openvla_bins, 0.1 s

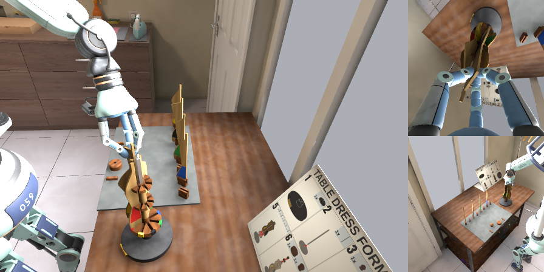R -177 34 600, 21 94 27, 79 -32 53, 1, tips 0 -12 147, 6 3 146, -6 3 145. Base. Camera 717, 7 -79 -61

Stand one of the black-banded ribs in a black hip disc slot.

128 132 131 128 128 128 19 128 128 128 128 128 128 128 128 128 128 128 128
